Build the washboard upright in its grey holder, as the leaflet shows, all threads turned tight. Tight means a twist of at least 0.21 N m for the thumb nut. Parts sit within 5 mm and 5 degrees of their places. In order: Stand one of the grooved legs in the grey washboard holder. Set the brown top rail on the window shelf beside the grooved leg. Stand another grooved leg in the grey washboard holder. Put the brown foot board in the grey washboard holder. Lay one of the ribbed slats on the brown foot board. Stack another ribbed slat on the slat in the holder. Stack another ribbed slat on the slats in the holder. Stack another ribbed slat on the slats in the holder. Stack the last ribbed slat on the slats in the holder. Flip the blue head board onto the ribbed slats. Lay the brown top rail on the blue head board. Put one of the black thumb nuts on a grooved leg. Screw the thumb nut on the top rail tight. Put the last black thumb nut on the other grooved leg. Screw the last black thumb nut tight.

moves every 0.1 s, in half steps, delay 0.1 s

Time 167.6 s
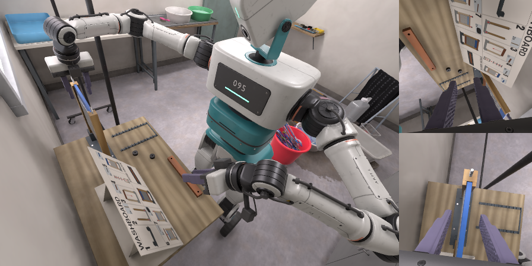C546 R395623411484597520578500562054e443567462 L508629328445572542422473443032e615597279

R573444472
R579456472e505470495
R579478474e505470493
R578516478e502490498
R574552480e498508498
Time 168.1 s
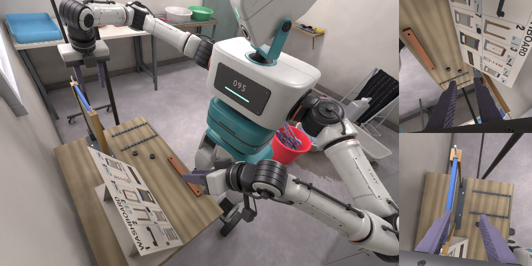C546 R415610404483596520578501562054e444561461 L508629328445572542422473443032e615597279

R572570483e496516501
R572574483e495514495
R573574485
R573574485
R572574483
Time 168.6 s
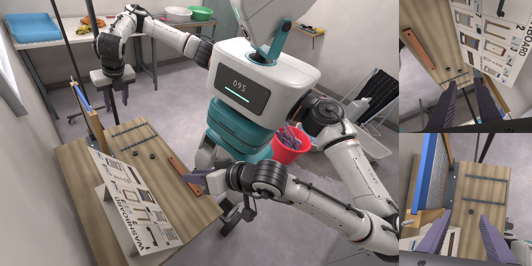C546 R435628399483596521578500562054e443564460 L508629328445572542422473443032e615597279

R572574483
R572572483
R572572483
R572572483e491520445
R573574485e492528440
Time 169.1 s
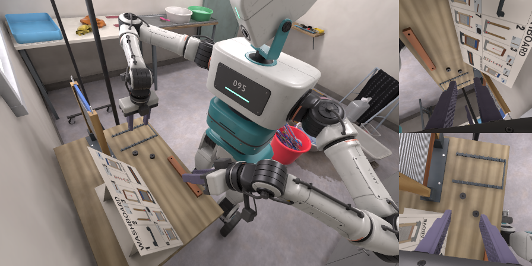C546 R455648394483596521578500562054e440570449 L508629328445572542422473443032e615597279

R573574485e494540438
R573574485
R572572483
R572572483
R572574483
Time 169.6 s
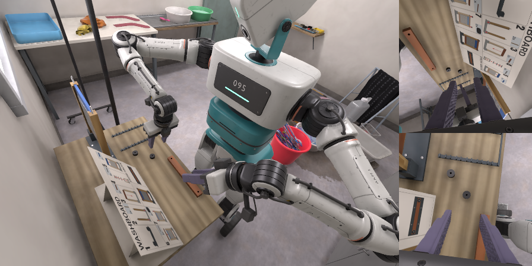C546 R475668390483596521578500562054e440580430 L508629328445572542422473443032e615597279

R572572483
R570572483
R568572483
R563572486
R551564489
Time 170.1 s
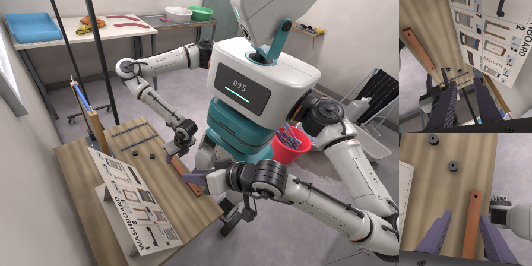C546 R494688385484596521578500562054e447597410 L508629328445572542422473443032e615597279

R529546492e521530477
R512528496
hold
R500502500
hold
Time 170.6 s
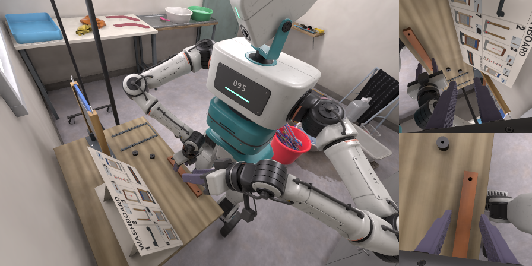C546 R502699383484596521578500562054e453605404 L508629328445572542422473443032e615597279

hold
hold
R498510502
R497520504
R497532504500498500500
R497538504
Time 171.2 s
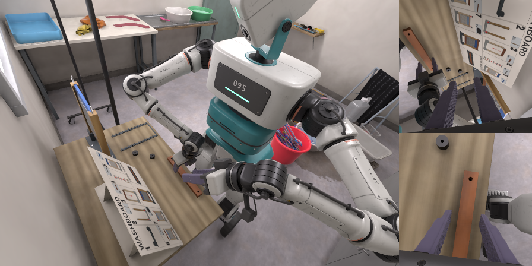C546 R501702384484597520578500562054e453606405 L508629328445572542422473443032e615597279

R499532504
R498522502
R498512500498500500500
hold
hold
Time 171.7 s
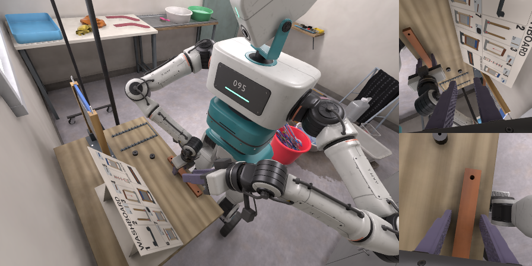C546 R501708384484597520578500563054e454610406 L508629328445572542422473443032e615597279

R500502500500500500460
R500502500500500500460
R500502500500500500460
R500502500500500500460
R500502500500500500469
hold
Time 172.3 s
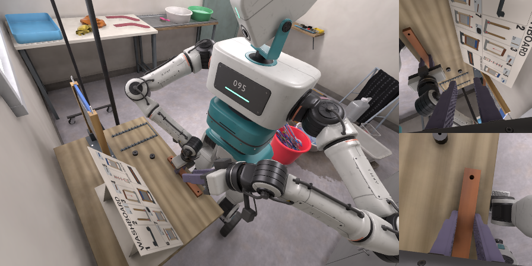C546 R501708384484597520578500563029e454610406 L508629328445572542422473443032e615597279

R500500502
R500492500
R500480500
R500462500
R500450500
R500456500
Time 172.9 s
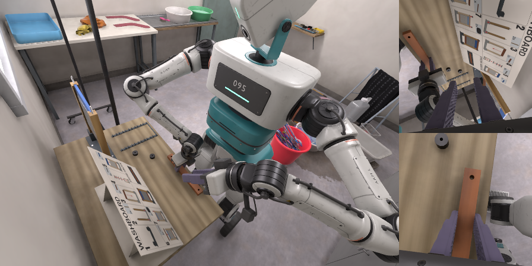C546 R500703384484597520578500563029e453608406 L508629328445572542422473443032e615597279

R500472500
R500486500
hold
R500500500
hold
R498498500
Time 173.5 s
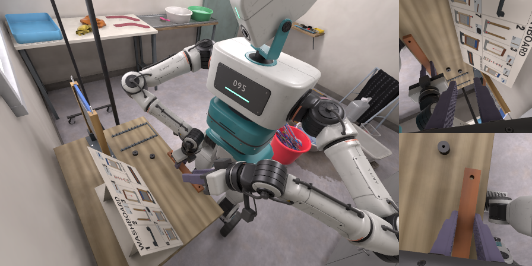C546 R501697384484597520578500563029e451604406 L508629328445572542422473443032e615597279

R489486506e491484507
R477470513e480468519
R461448525
R444430533
R436422534
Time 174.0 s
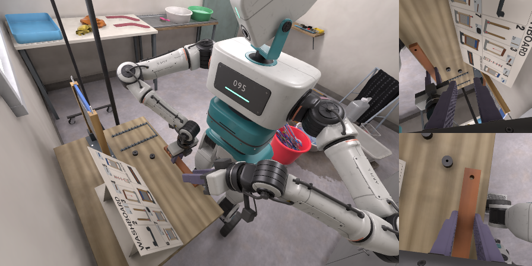C546 R494689388484597519578500563029e447598411 L508629328445572542422473443032e615597279

R434422535
R427424532
R423428528
R420430524
R418432523
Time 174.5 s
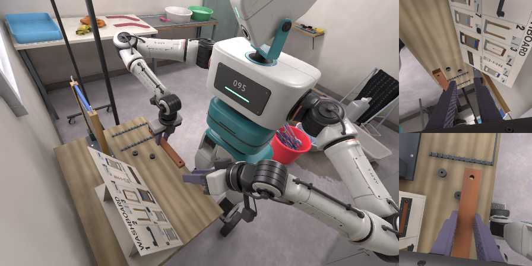C546 R474668397484597520578500563029e439581436 L508629328445572542422473443032e615597279

R416432523
R416432521
R418432521e515472573
R418432523e518478560
R416432523e517486554
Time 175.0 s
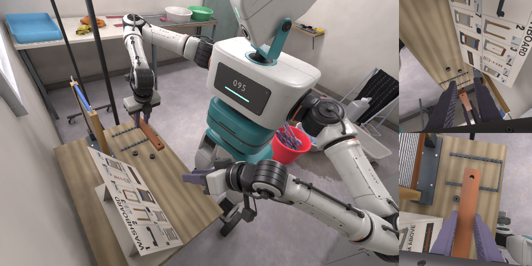C546 R452649403484597520578500563029e442572460 L508629328445572542422473443032e615597279

R416432521e515490540
R416432521e512492531
R418432521e511488525
R418432523
R416432523
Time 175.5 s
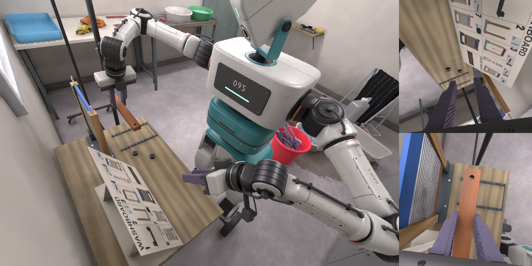C546 R429631409485597520578500563029e446568470 L508630328445572542422473443032e615597279

R416432523
R418432521
R417436517500500502500
R417444511
R421466496
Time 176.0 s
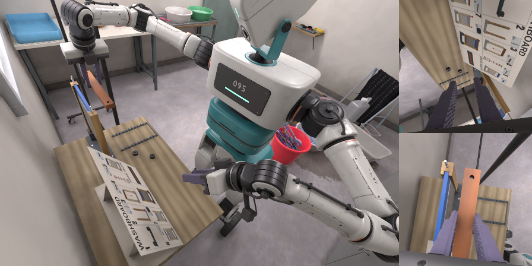C546 R406613415485597520578499563029e446565469 L508629328445572542422473443032e615597279

R431490481500500502500e488480453
R455510482
R480518488
R496514497
R498504498
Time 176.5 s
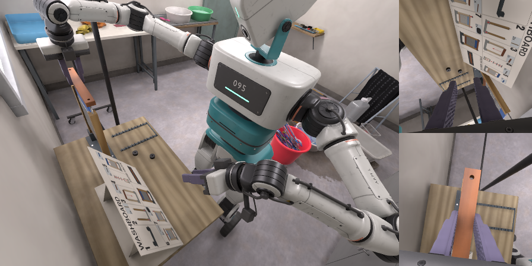C546 R394612412485597520578499563029e444562461 L508630328445572542422473443032e615597279

hold
hold
R501500496498500498500
R501502494495500495500
R499506494
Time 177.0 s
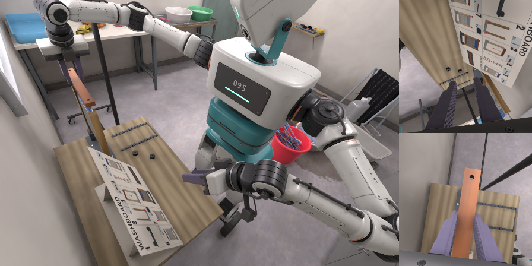C546 R394612412485597519578500563029e444562461 L508629328445572542422473443032e615597279

R500510498498500498500
R500510500
R500510500500500502500
R500508500502500502500
R500508500504500503500
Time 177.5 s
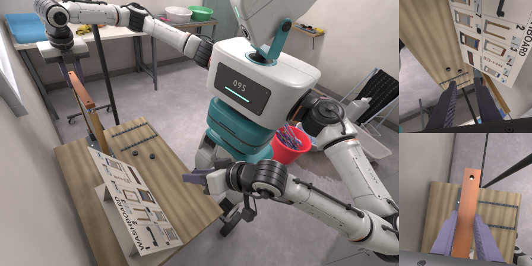C546 R394615411486597518578500563029e444563461 L508629328445572542422473443032e615597279

R500506498
R500504500502500502500
R500502500
hold
hold
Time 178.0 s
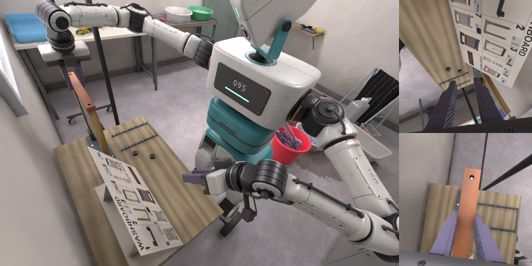C546 R393616411484597520578500563029e444563460 L508629328445572542422473443032e615597279

hold
R502504500
R502510500502500500500
R500516502
R500520500
R500520500
R500516500
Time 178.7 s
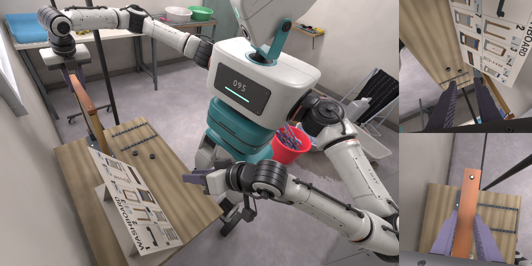C546 R394619411484596521578499563029e443564460 L508629328445572542422473443032e615597279

R500510500
R500506500
R500504502502498502500
hold
R500504502502500500500
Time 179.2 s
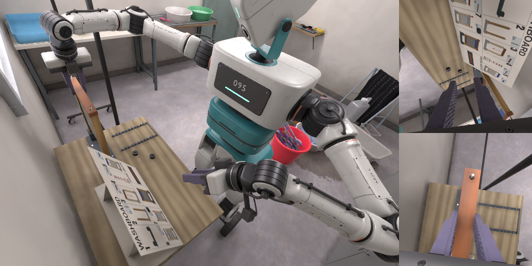C546 R394622411484597521578499563029e443565461 L508629328445572542422473443032e615597279

hold
R500500500500500500500
hold
hold
hold
R500500500500500500519
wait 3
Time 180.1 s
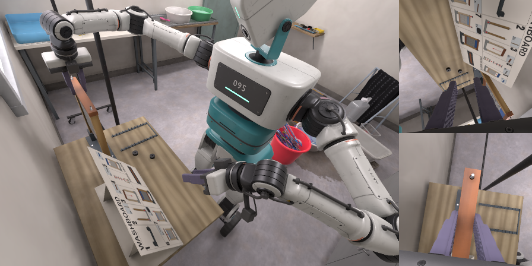C546 R394622411484597521578499563029e443565461 L508629328445572542422473443032e615597279

hold
hold
hold
R500492500502500500500
R500480500
R504464501
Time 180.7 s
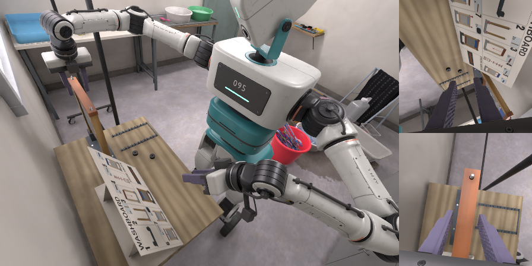C546 R394621411484596521578499563048e443565461 L508629328445572542422473443032e615597279

R513450506499496496504
R537458517498490488500
R563476532497484478500
R582496542496478472500
R588510541496476470500
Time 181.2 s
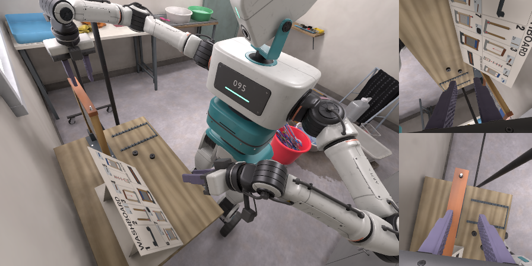C546 R401612415491598519573493568051e445564465 L508629328445572542422473443032e615597279

R580536524495476478500
R567562503496476486500e515522540
R557580489495476493500
R552586481496476497500
R550590481496476499500
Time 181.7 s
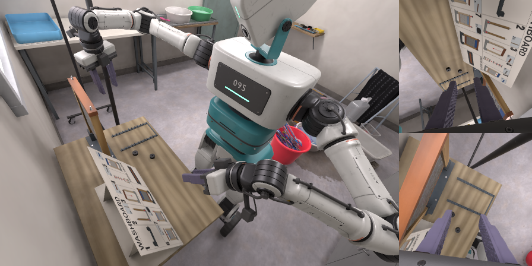C546 R421623419503599515553486583052e449570477 L508629328445572542422473443032e615597279

R550590479494476499500
R550590479494476499500
R550588479494474499500
R550588479494474499500
R550588479494476499500
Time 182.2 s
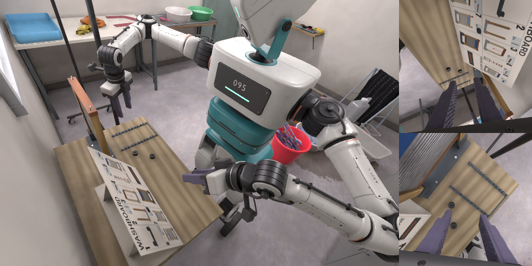C546 R435648414500599511532490594052e450576480 L508629328445572542422473443032e615597279

R550588479494476499500e494512487
R550588479494476499500e490508481
R550588479494476499500
R550588481494476499500
R550588481494476499500
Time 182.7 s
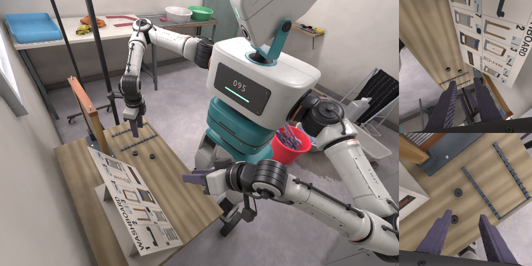C546 R449673408499600506509494599052e447580475 L508629328445572542422473443032e615597279

R550588479494476499500
R546586480494478499500
R540580483494480499500
R527562490496486499500
R514540496498494500500e495514476
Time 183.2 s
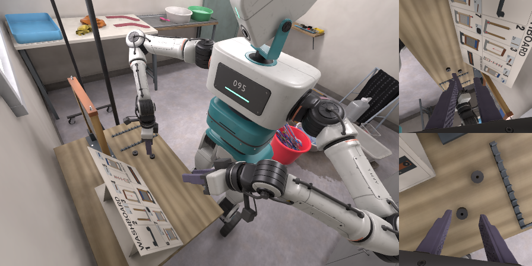C546 R462696403500600501487499599052e443589463 L508629328445572542422473443032e615597279

R504520498
R500506498
hold
hold
hold
hold
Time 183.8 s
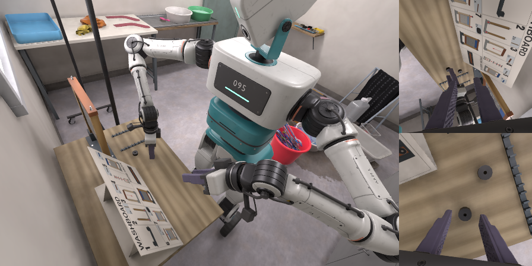C546 R463702403500600500485500599052e442591460 L508629328445572542422473443032e615597279

R498498500
hold
hold
R500508500500498500500
R502516500
R502526500
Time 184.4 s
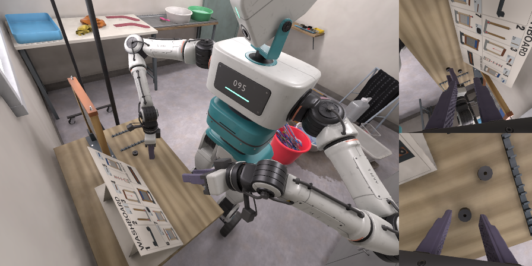C546 R463703403500600500484500599052e442591460 L508629328445572542422473443032e615597279

R502530500498500498500
R502526500
R502518500500500500500
hold
R498502500
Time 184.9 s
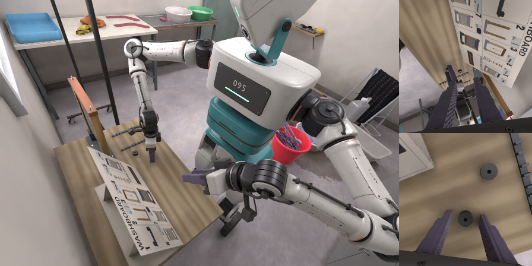C546 R464709402500600500484500599052e442594457 L508629328445572542422473443032e615597279

hold
R500500500500500500460
R500500500500500500460
R500500500500500500460
R500500500500500500460
R500500500500500500474
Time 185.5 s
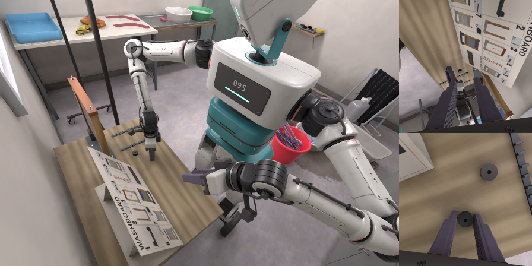C546 R464709402500600500484500599026e442595457 L508629328445572542422473443032e615597279

hold
R500494500
R500484500
R500470500
R500456500
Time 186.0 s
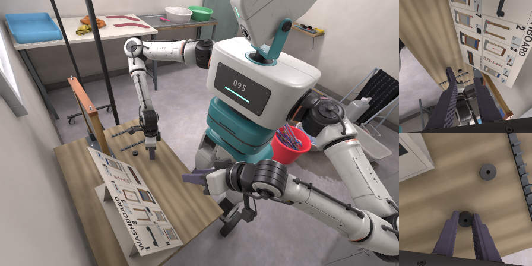C546 R463707403500600500484500599025e442594458 L508629328445572542422473443032e615597279

R500454500
R500464498
R500480500
hold
hold
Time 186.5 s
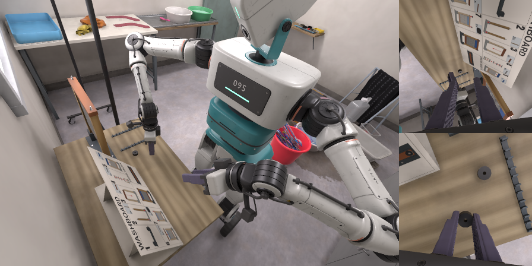C546 R463698402500600500484500599025e443590462 L508629328445572542422473443032e615597279

hold
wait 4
R499484496500498500500
R497462492500494500500
R494432489500490500500
R490410485500486500500
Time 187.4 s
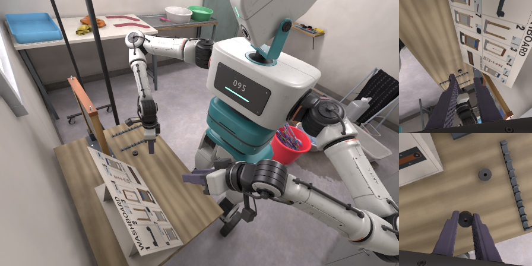C546 R463692401500600500481500598025e443588463 L508629328445572542422473443032e615597279

R490398483500484500500e502456516
R490396483502484500500
R486398484502484500500
R480402482502482498500
R467406480500482498500
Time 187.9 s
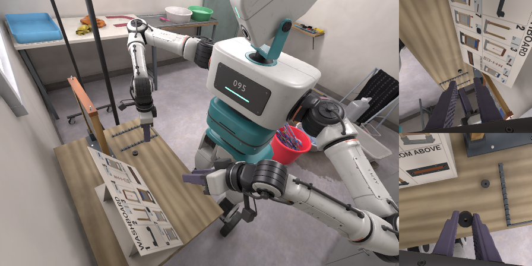C546 R460665397500600500466500594025e444578468 L508629328445572542422473443032e615597279

R455408480500484500500
R449410478500484500500
R447412477500484500500e498468484
R447414477502484502500e497462478
R445414479502484502500
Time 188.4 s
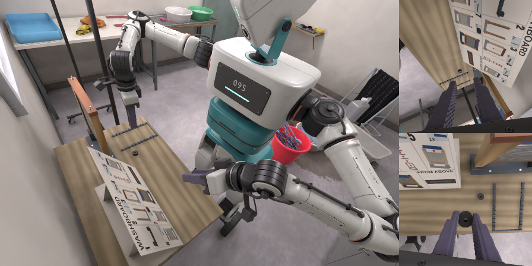C546 R447639391501600499452501588025e445570467 L508629328445572542422473443032e615597279

R445414479500484500500
R445414479500484500500
R439418484500484502500
R434424486500484502500
R434442490500486500500
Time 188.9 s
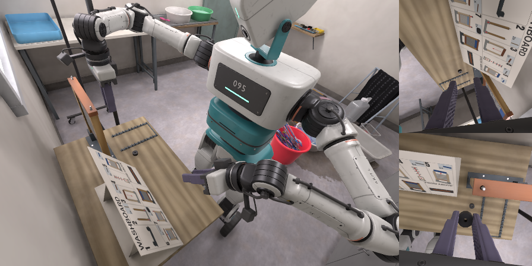C546 R431616386501600500439500579025e444562460 L508629328445572542422473443032e615597279

R443460493500488502500e499482476
R463486495500492502500e500488488
R484504498
R496510501
hold
